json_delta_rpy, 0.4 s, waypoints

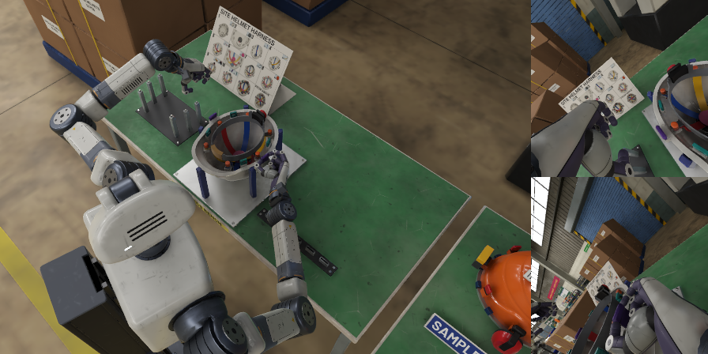R 494 296 957, -20 98 0, 98 20 -1, 18, tips 18 24 107, 17 69 107, 6 45 63, -10 43 57, -22 42 52. L 419 599 1050, 0 0 -100, -97 -23 0, 27, tips 16 -18 106, 16 -76 108, 6 -44 74, -10 -40 66, -22 -39 60. Base. Camera 44 -451 2113, 29 48 -83, 85 -53 0

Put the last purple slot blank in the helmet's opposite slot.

{"right": {"position": {"x": -0.9, "y": 0.0, "z": -9.3}, "rotation": {"roll": -0.1, "pitch": 0.1, "yaw": -0.1}, "grip": 0.03, "thumb": {"thumb_x": -0.5, "thumb_y": 10.4, "thumb_z": -3.1}, "index": {"index_x": 1.8, "index_y": -12.2, "index_z": -4.9}, "middle": {"middle_x": 0.0, "middle_y": 0.0, "middle_z": 0.6}, "ring": {"ring_x": 0.0, "ring_y": 0.5, "ring_z": -0.6}, "little": {"little_x": 0.4, "little_y": 0.0, "little_z": 0.0}}, "left": {"position": {"x": 0.2, "y": 0.6, "z": -0.3}, "rotation": {"roll": -0.9, "pitch": -0.2, "yaw": -0.1}, "thumb": {"thumb_x": 0.0, "thumb_y": 0.6, "thumb_z": 0.9}, "index": {"index_x": -0.3, "index_y": -0.8, "index_z": -0.1}, "middle": {"middle_x": 0.0, "middle_y": 0.0, "middle_z": -0.3}, "ring": {"ring_x": -0.1, "ring_y": -0.9, "ring_z": -0.6}, "little": {"little_x": 0.8, "little_y": -0.2, "little_z": -1.3}}}
